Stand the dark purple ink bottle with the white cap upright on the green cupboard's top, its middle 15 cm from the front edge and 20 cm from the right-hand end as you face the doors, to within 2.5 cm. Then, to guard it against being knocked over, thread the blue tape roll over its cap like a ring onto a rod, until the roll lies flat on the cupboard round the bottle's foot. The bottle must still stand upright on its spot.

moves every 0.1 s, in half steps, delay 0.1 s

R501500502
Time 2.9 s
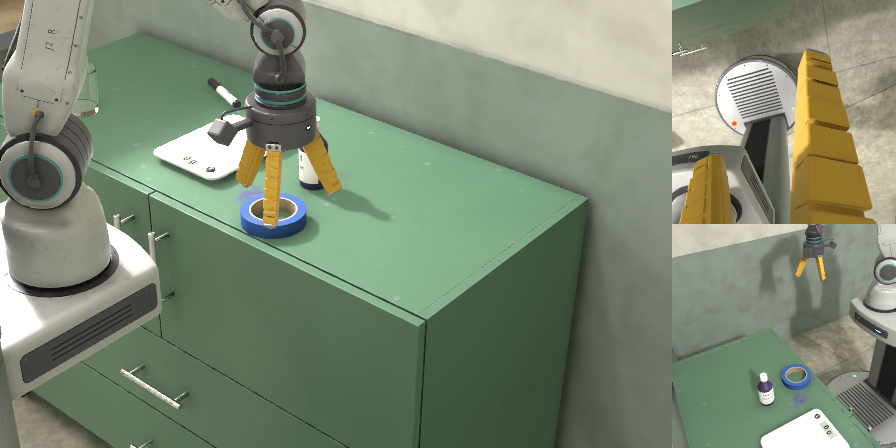C531 R487684568500600500575500434101e432585568

R502502521500502500500
R505506555500508500495
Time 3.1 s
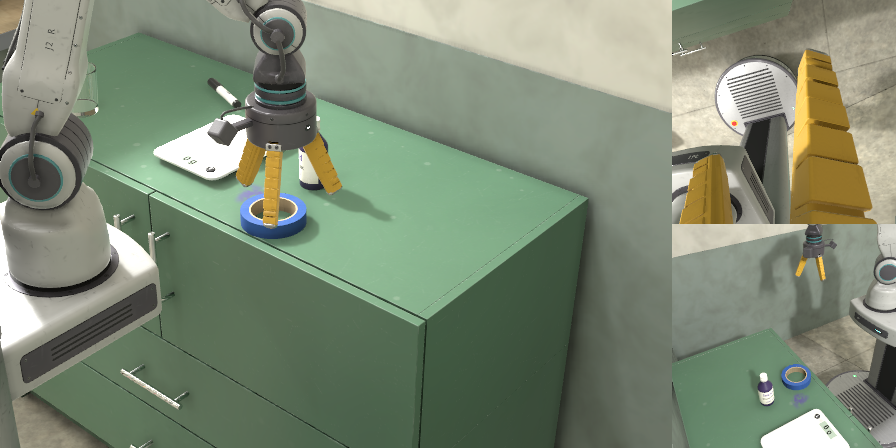C531 R487684568500600500575500434101e432585568

R508510585500512500500
R510512602500514500497
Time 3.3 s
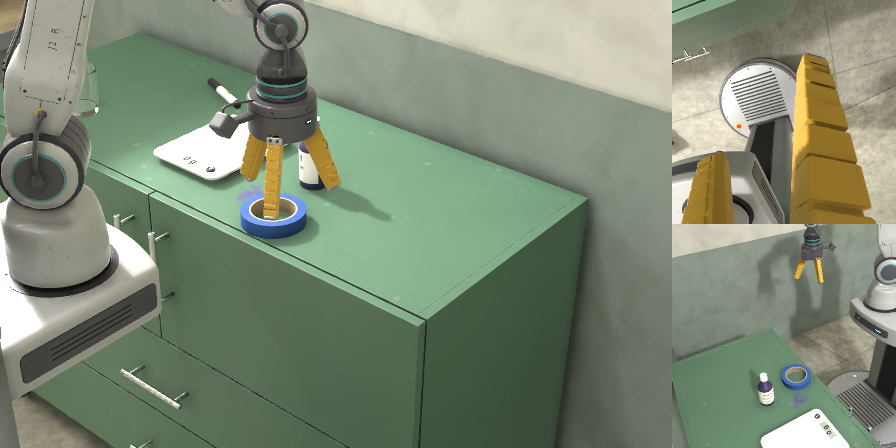C531 R487685575500600500573500432096e433585569

R509512609500516500500
R509512609500518500497
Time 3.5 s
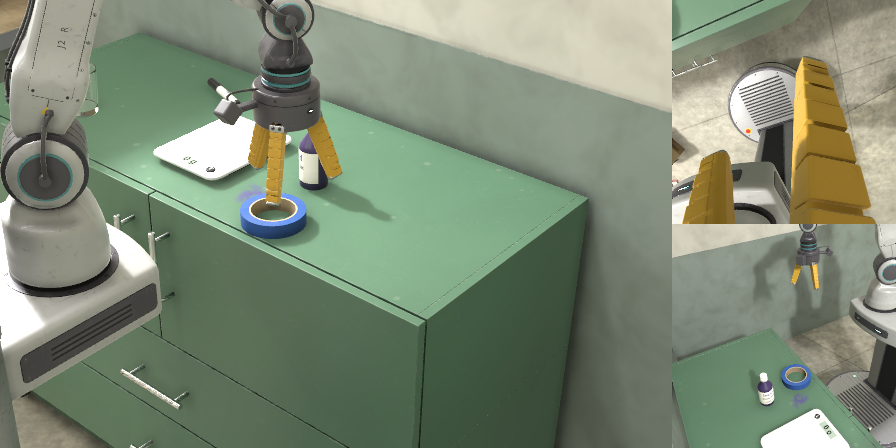C531 R488686587500600500569500428094e435586573

R510512611500522500500
R510514611500524500496
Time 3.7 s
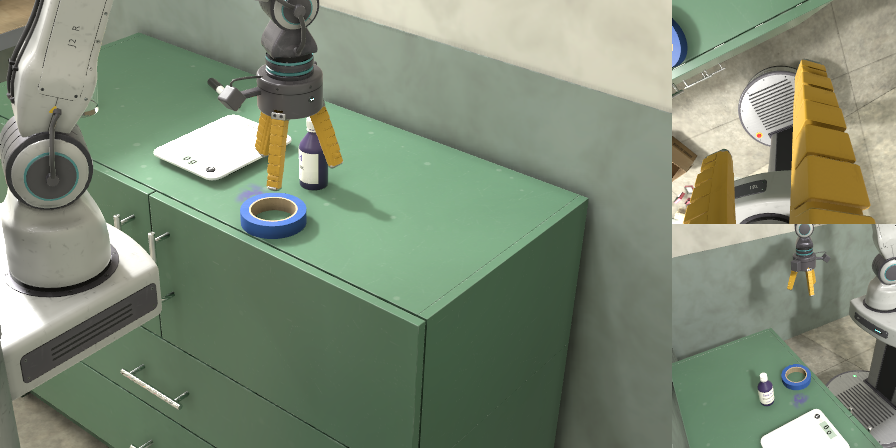C531 R489687598500600500564500423092e438587577

R510514611500526500500
R510512611501528497497
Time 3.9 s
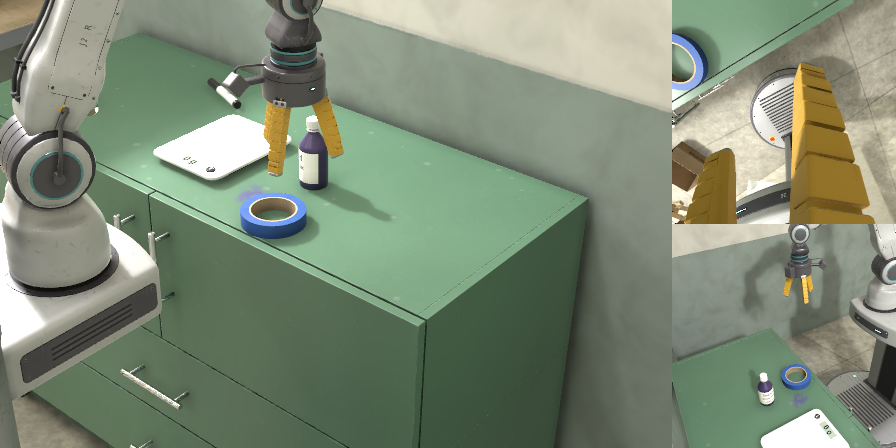C531 R489689611499600500556500417088e441590583

R508512612501530497500
R507512610502530499497
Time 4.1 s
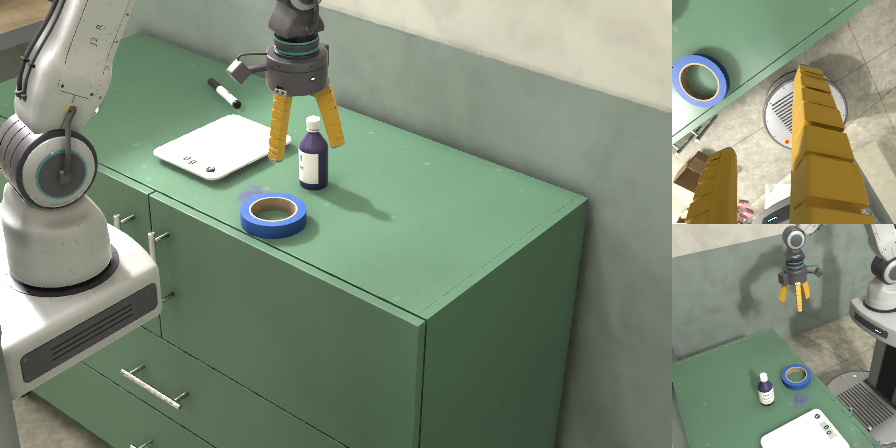C531 R490690623500600500547500412086e444592589

R509512609500532500500
R512512610500536500496
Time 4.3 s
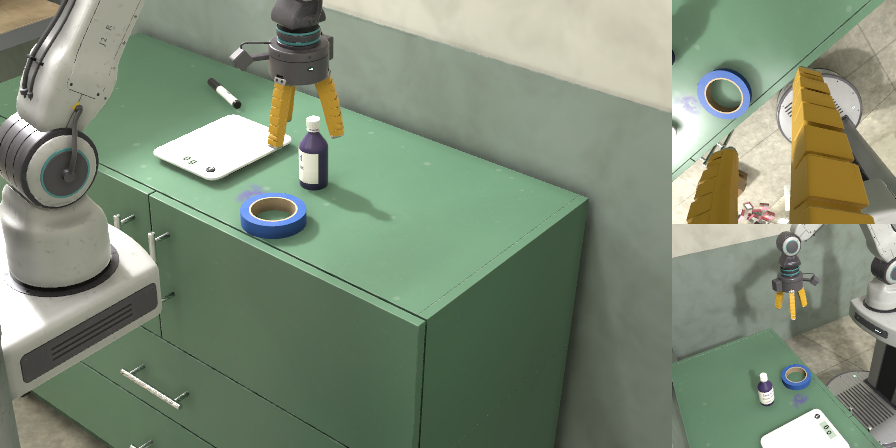C531 R491691634500600500537500407084e447596596

R511512608502538499500
R508512607502538499497
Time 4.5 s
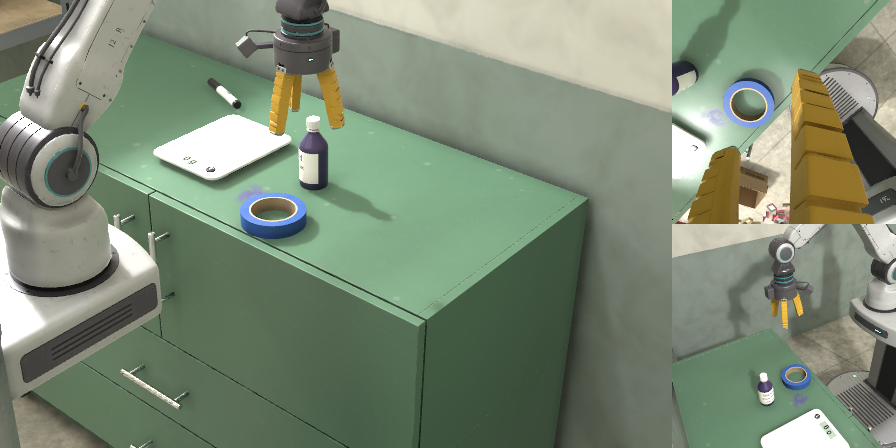C531 R492693649499600499520499402081e450603607

R509512605502536499500
R509512600502536499497
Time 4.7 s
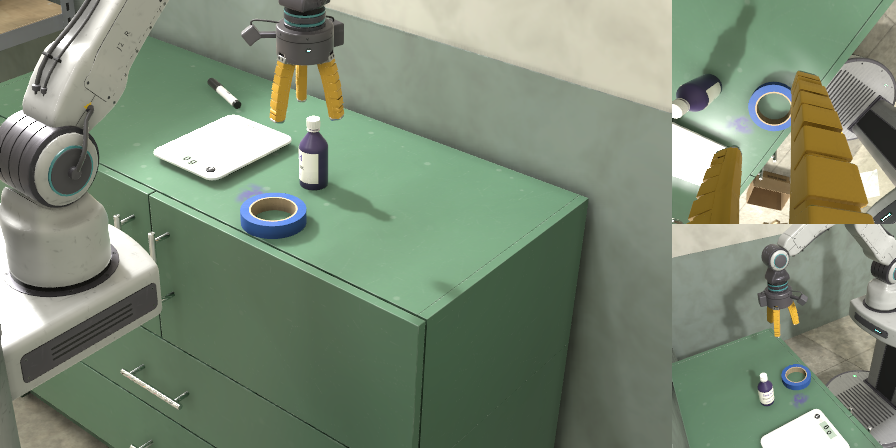C531 R493694658499600499509499400079e451606611

R508512594502538499500
R508514589502538499497
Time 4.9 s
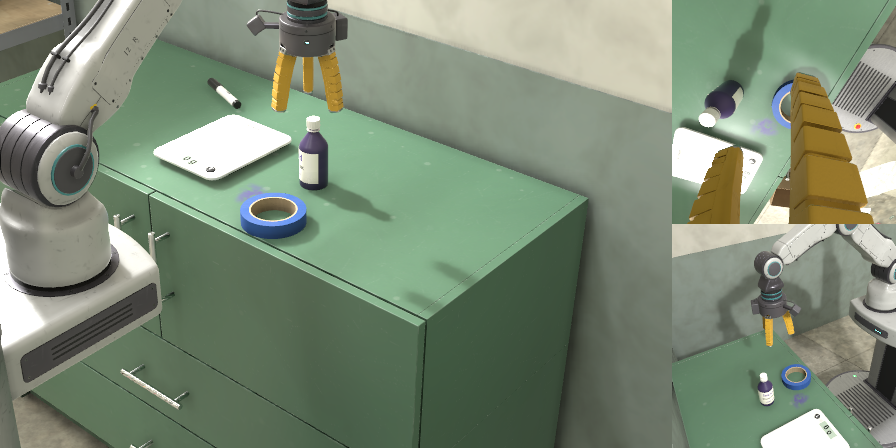C531 R493695669500600499496499400077e453613618

R507516581502538499500
R506518571502538499497
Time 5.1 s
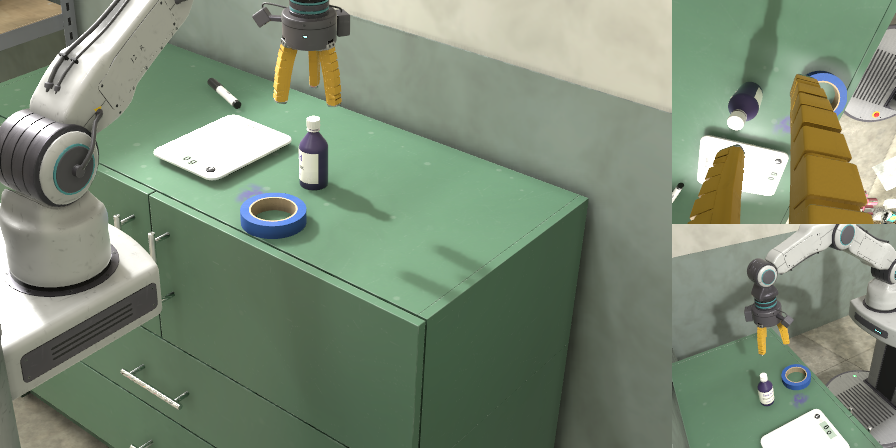C531 R494697679500600499481499402075e455622625

R506520557504536498500
R505524547505534497497
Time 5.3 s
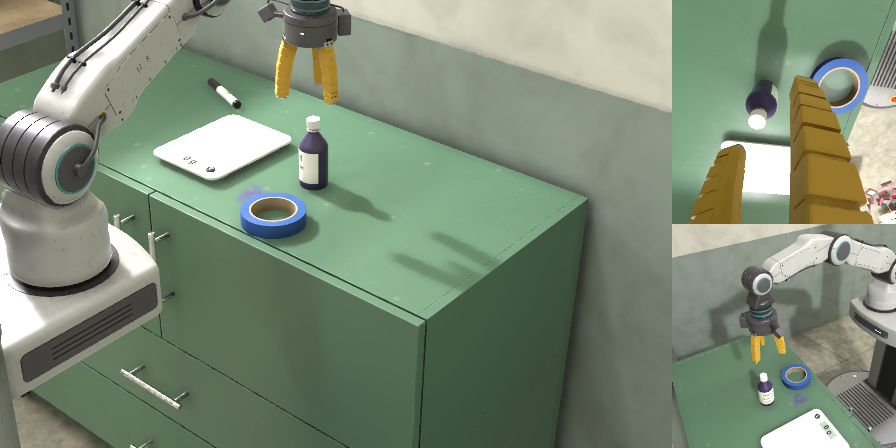C531 R494699686500600499467499405073e456631630

R505528533507536496500
R503534521505536497500
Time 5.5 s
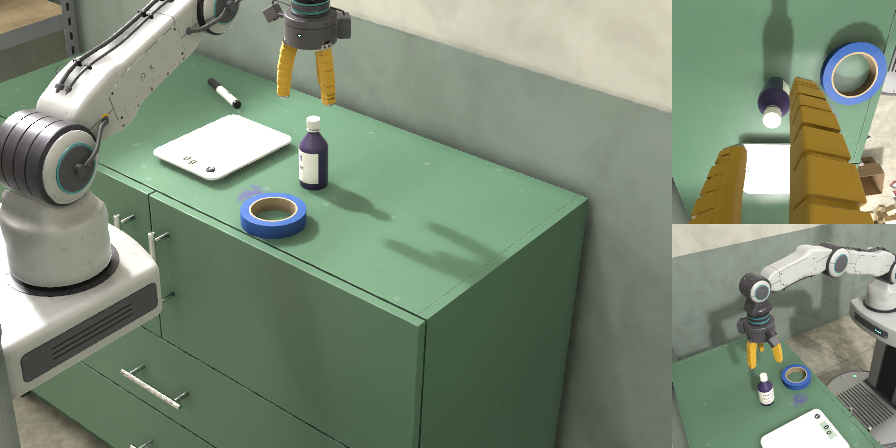C531 R495702691501600501455501411071e457639634

R503526510504526498500
R502512504
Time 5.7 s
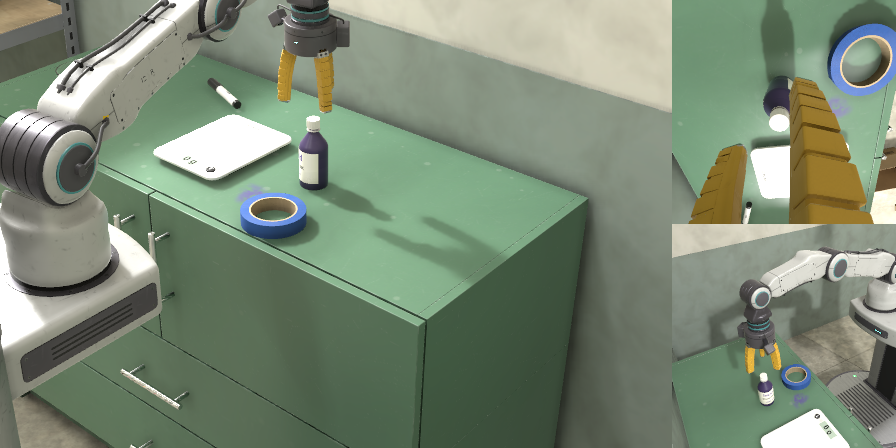C531 R495706692502600502444503417071e457642635

R502500499502502499500
hold
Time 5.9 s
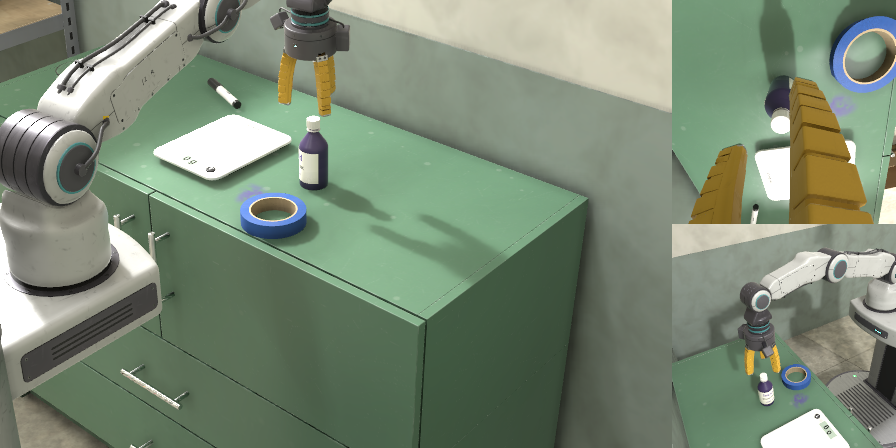C531 R495707693502600503442504419071e457643635

hold
hold
hold
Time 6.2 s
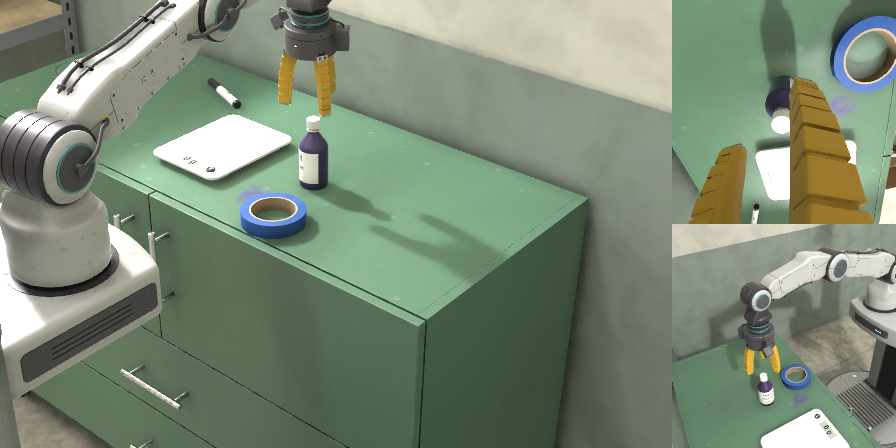C531 R495707693502600503442504419071e457642635

R501496497
hold
R501498497
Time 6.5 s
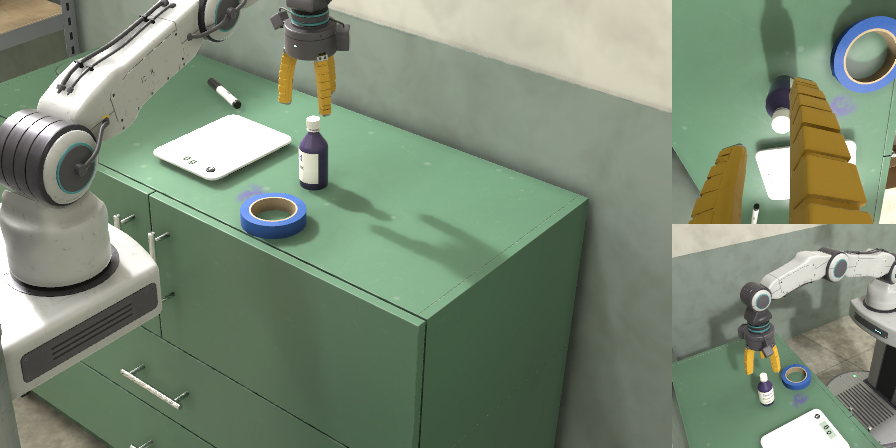C531 R495706693502600503442504419071e457642635

hold
hold
R501526502
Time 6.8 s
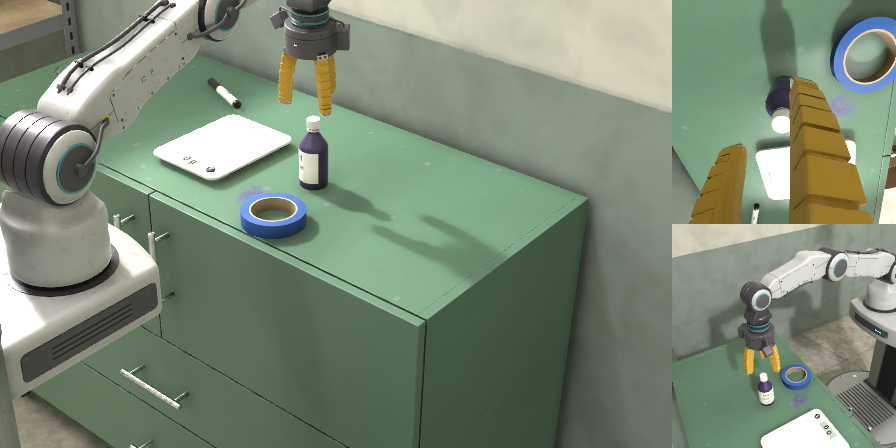C531 R495706693502600503442504419071e457642635

R501552506500500500497
R502572508
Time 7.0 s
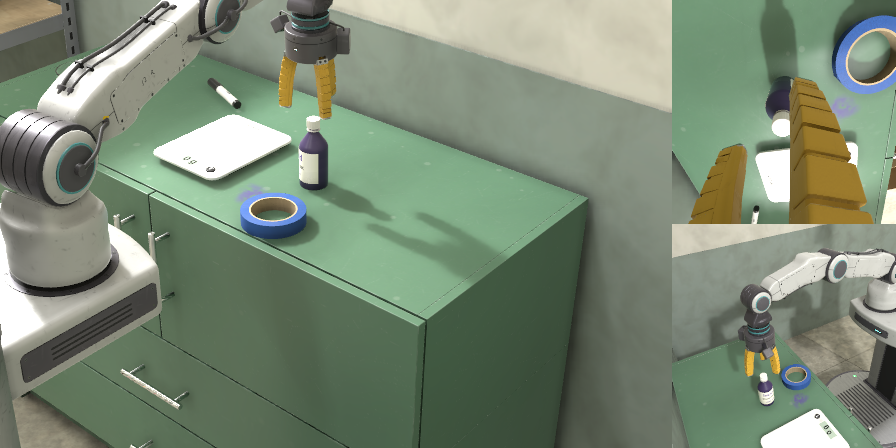C531 R495710693502600503442504419071e457643635

R504578507502500499494
R503576501
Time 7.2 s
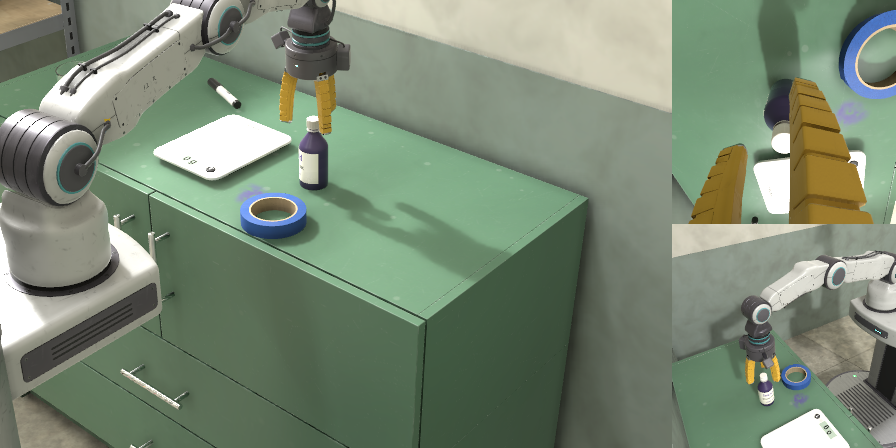C531 R495718694502600503442504419068e457648637

R502566499500500500500
R502550499
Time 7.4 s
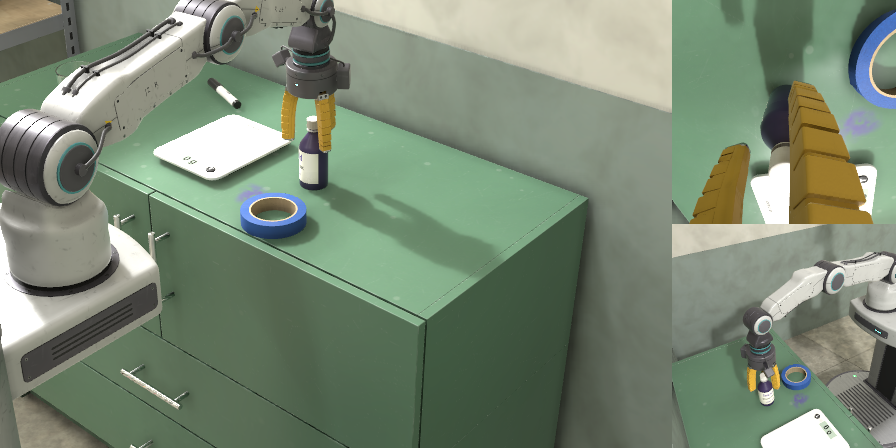C531 R495726694502600503442504419066e458652637

R502534499
R499516498
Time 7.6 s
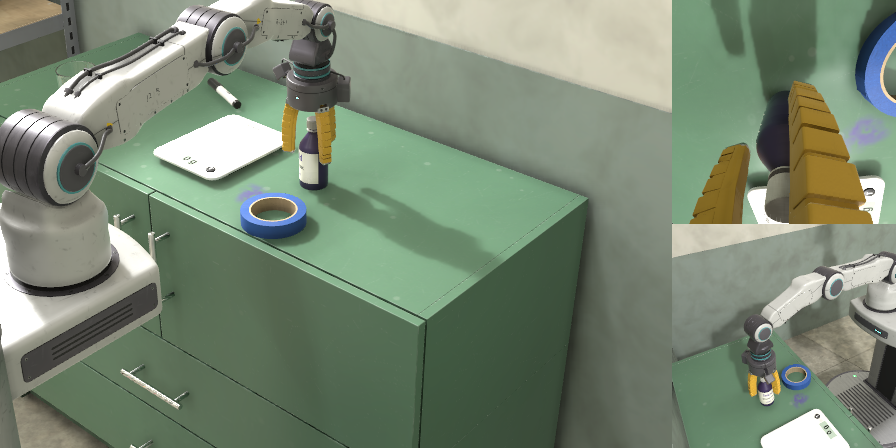C531 R496731694502600503442504419066e458656638

R499504498500500500497
hold
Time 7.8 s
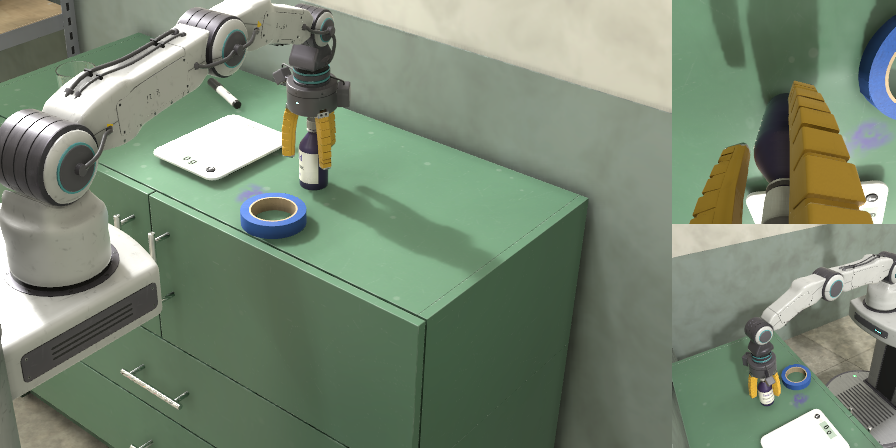C531 R495733694502600503442504419066e458657638

R501498497500500500478
hold
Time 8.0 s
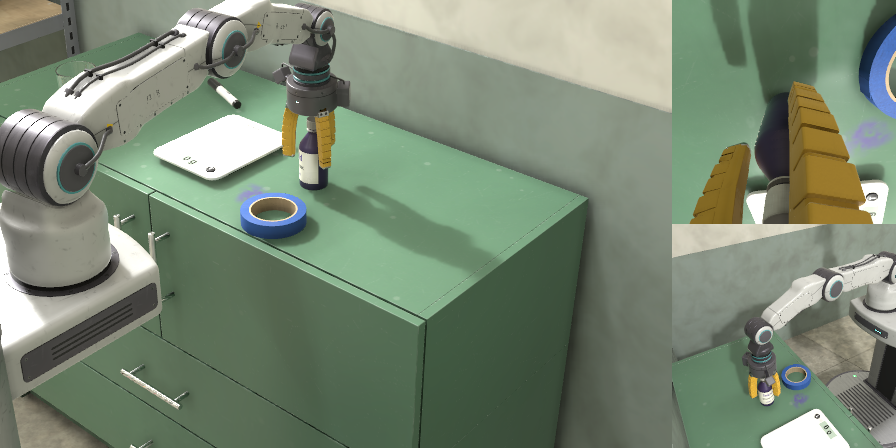C531 R495733695502600503442504419063e458658638

hold
hold
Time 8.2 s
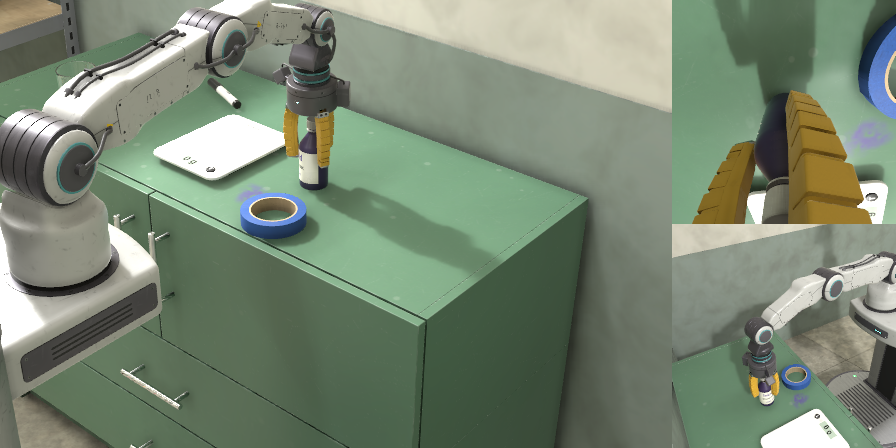C531 R495733694502600503442504419049e458657638

hold
hold
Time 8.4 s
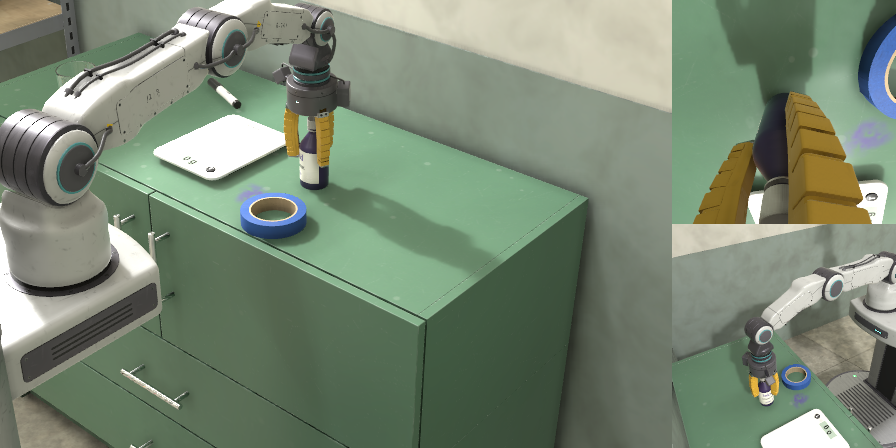C531 R495733694502600503442504419049e458657638

hold
hold
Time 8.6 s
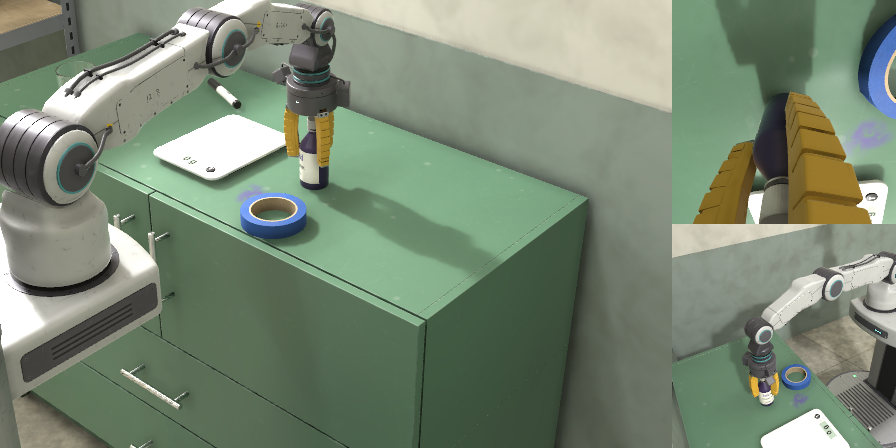C531 R495733694502600503442504419049e458657638

R501482497
R503462496
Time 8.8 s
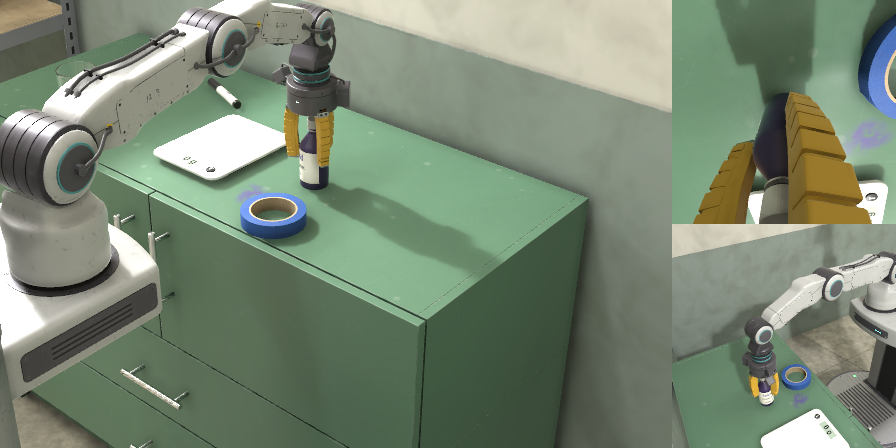C531 R495733694502600503442504419049e458657638

R505448493502502499500
R507450488
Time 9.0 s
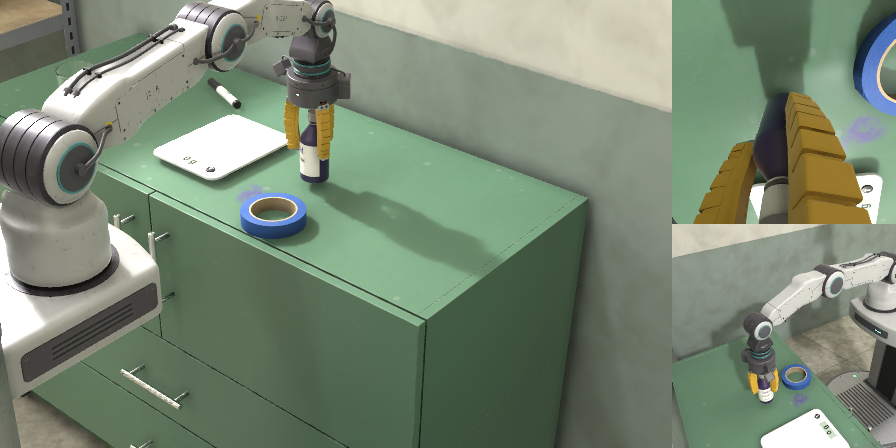C531 R496728694502600503442504419049e458655638

R505466488500502500500
hold
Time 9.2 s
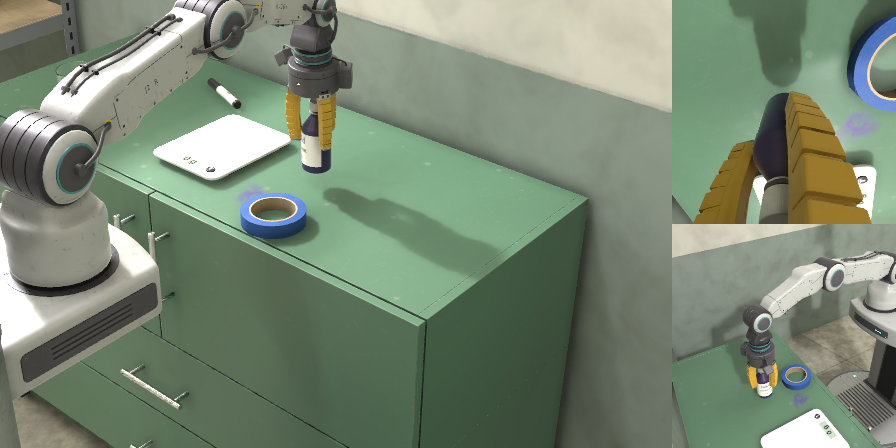C531 R497723693503600504441505419049e458650637

hold
hold
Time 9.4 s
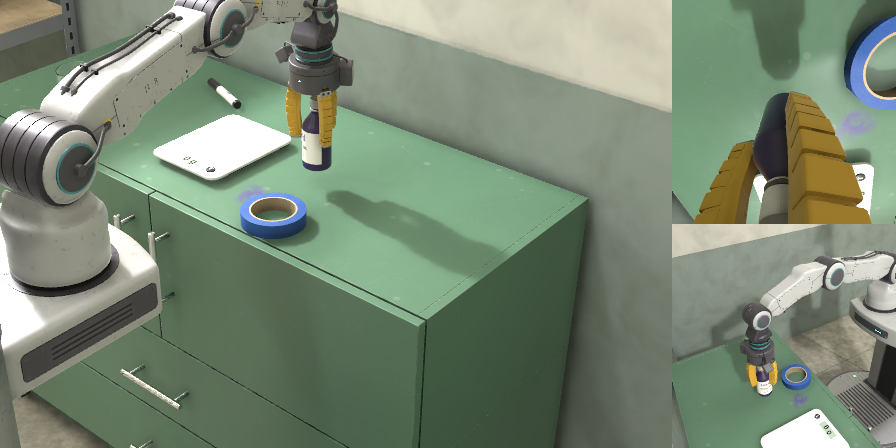C531 R497722693502600503441504419049e458649636

hold
hold
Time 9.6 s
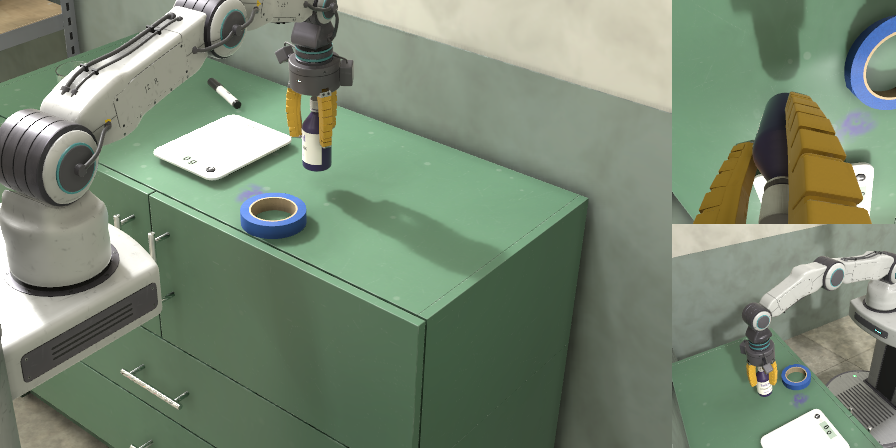C531 R497722693502600503441504419049e458649636

R523492469500506500500
R545486438500514500500
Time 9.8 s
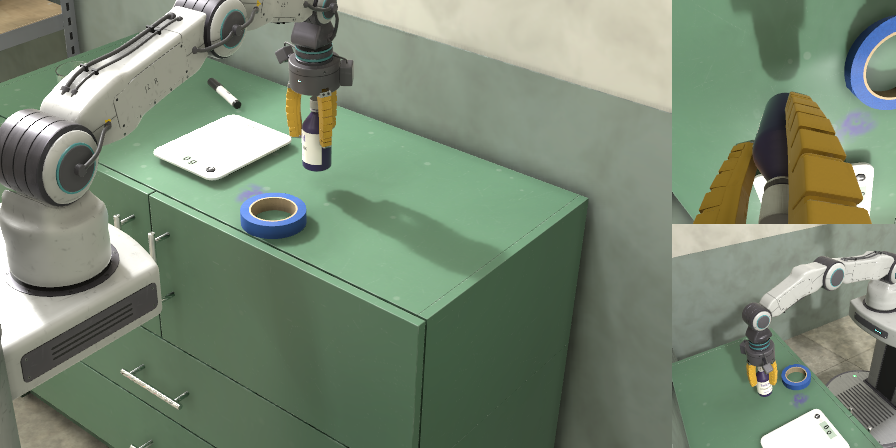C531 R497722692502600503441504420049e458649636

R561486416502520499500
R562492409502520499500
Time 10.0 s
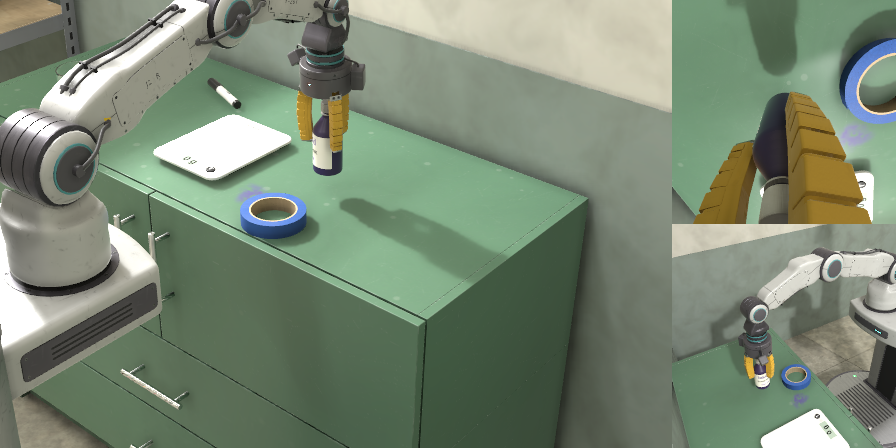C531 R503721684503600503436504424049e461644633

R566496407502520499500
R564498408500522500500
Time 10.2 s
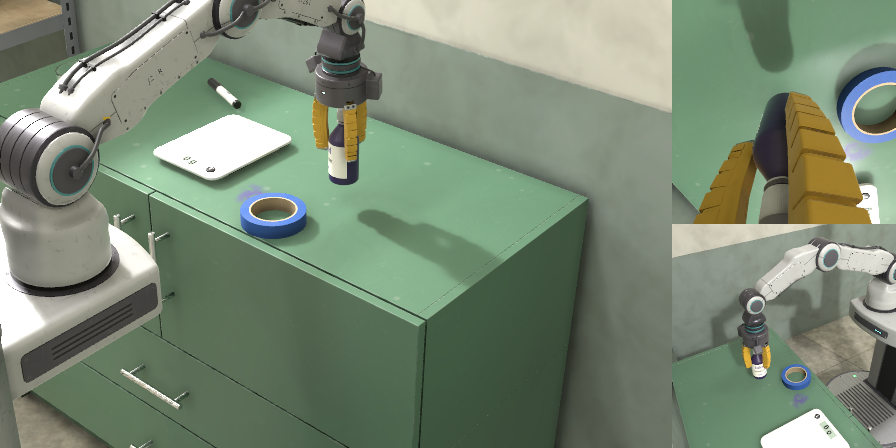C531 R510720675504600504430505429049e465638627

R565508410500522500500
R560520415502520499500
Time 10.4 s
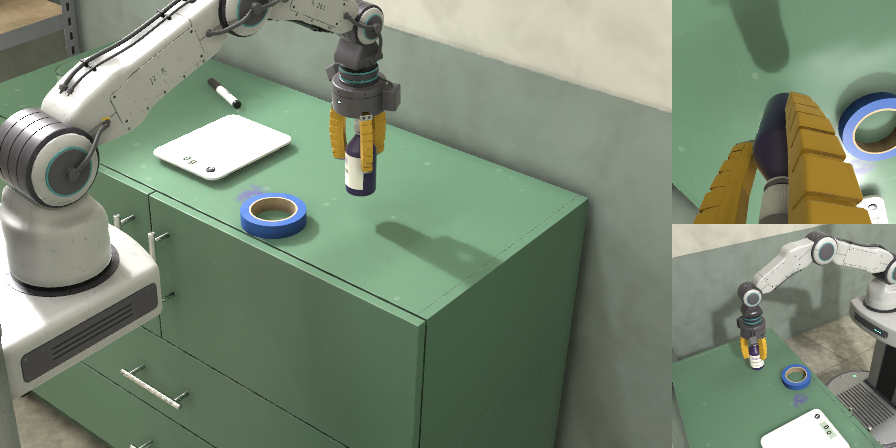C531 R517721665504600504424505435049e468635622

R546540435502516499500
R529554459500510500500
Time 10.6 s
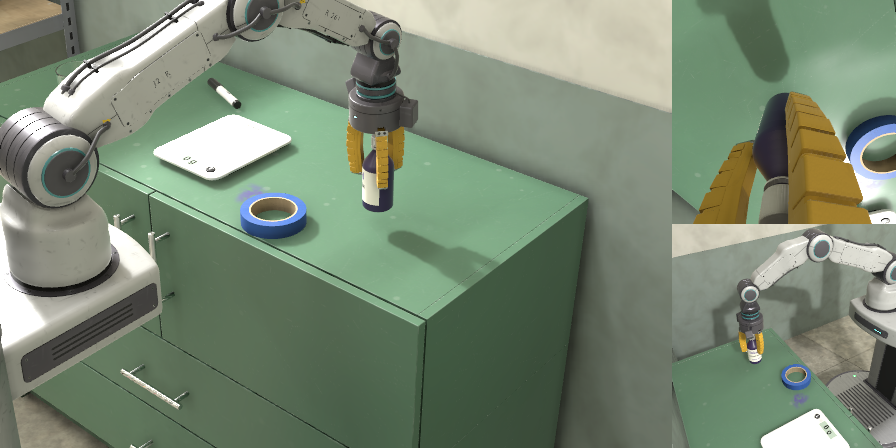C531 R523724656505600504420506441049e472634617

R513548480
R505530493
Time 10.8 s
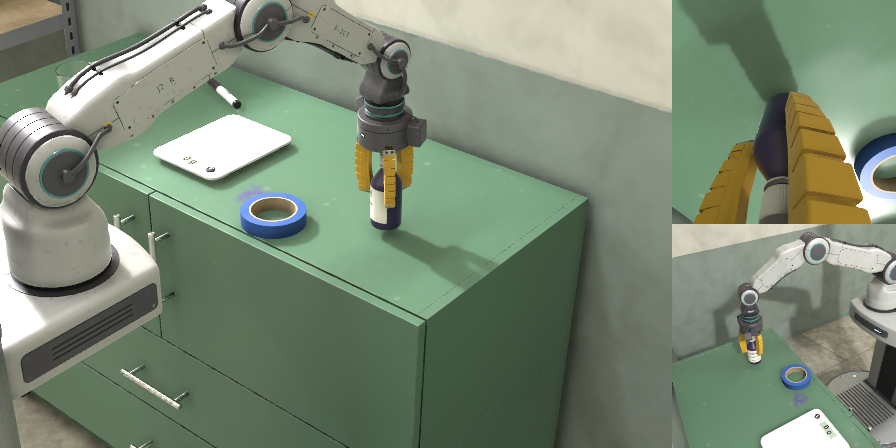C531 R526730653504600503418506443049e475637616

R499514498
hold
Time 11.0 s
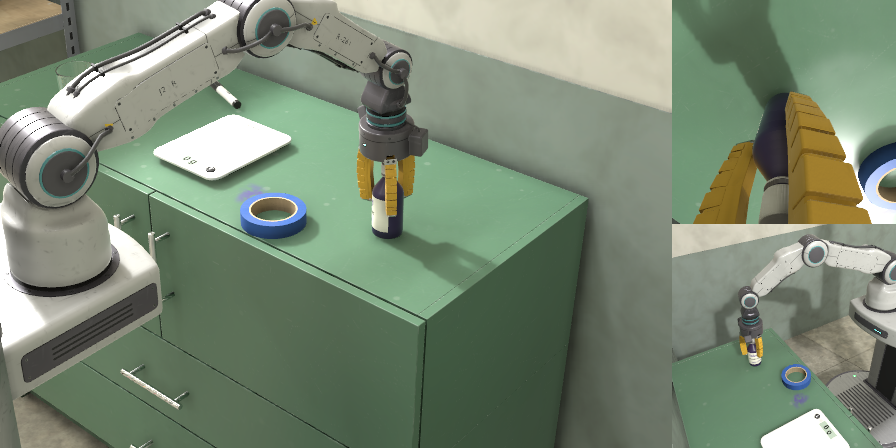C531 R526733652505600503418506443049e476640616

hold
R500500500500500500514
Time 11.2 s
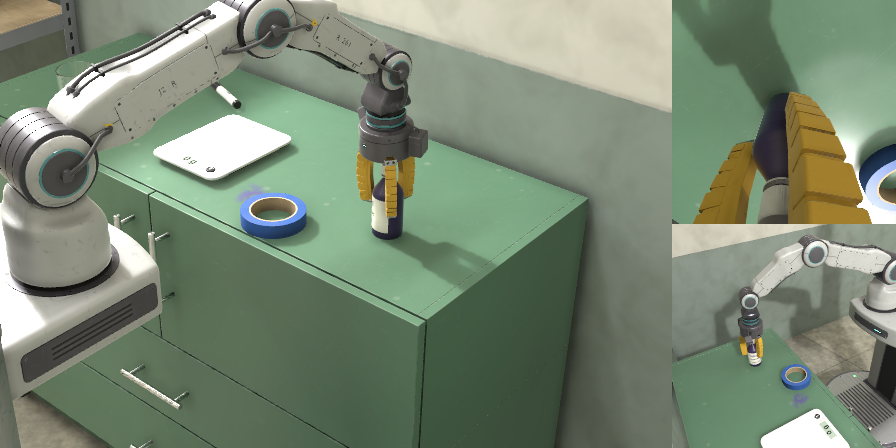C531 R526733652505600503418506443049e476640616

hold
hold
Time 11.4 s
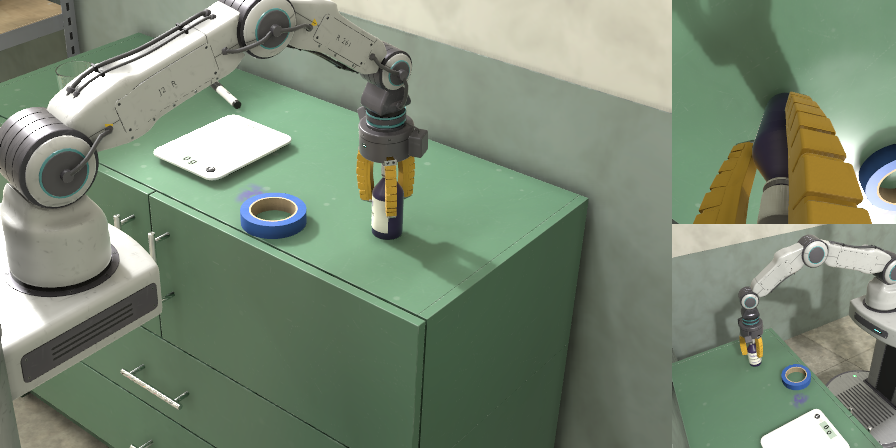C531 R526733652505600503418506443049e476640616

hold
hold
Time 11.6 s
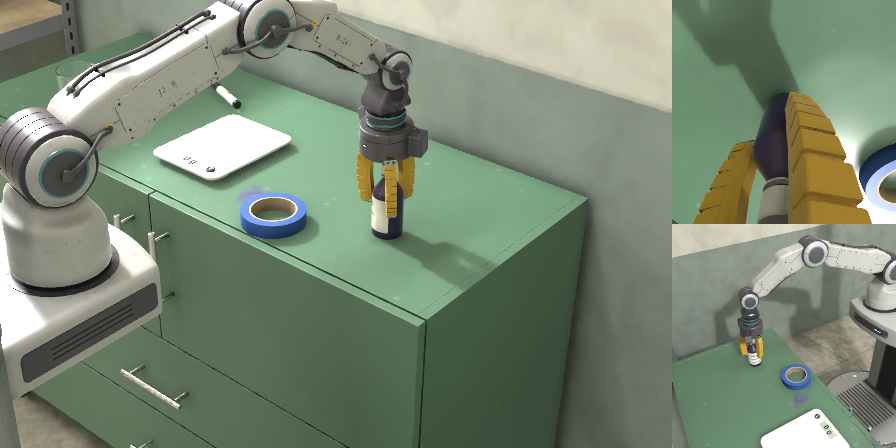C531 R526733652505600503418506443051e476640616

hold
R499500498
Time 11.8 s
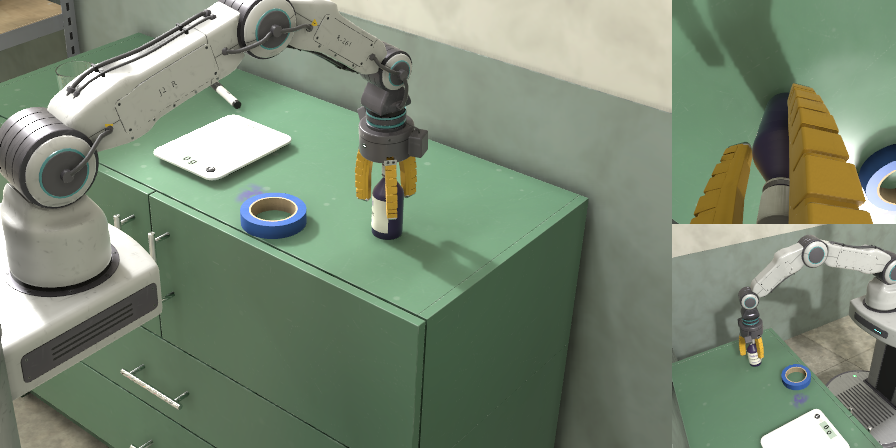C531 R526733653505600503418506443063e476640616

hold
hold
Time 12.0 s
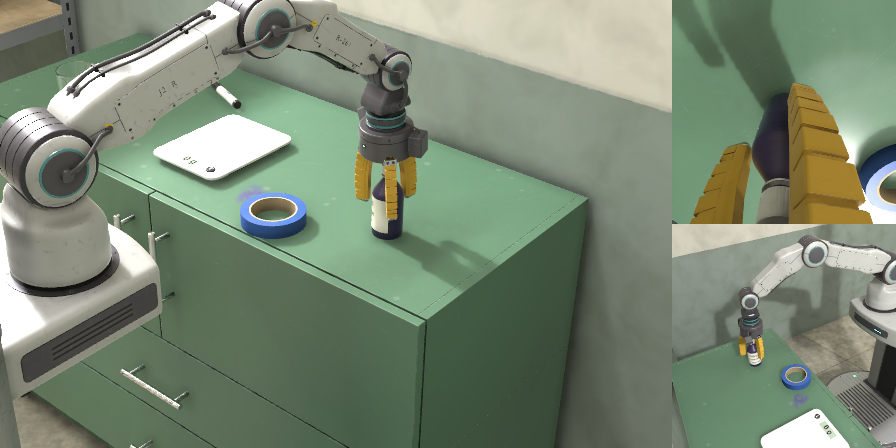C531 R526733652505600503418506443063e476640616

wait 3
R498500501
hold
hold
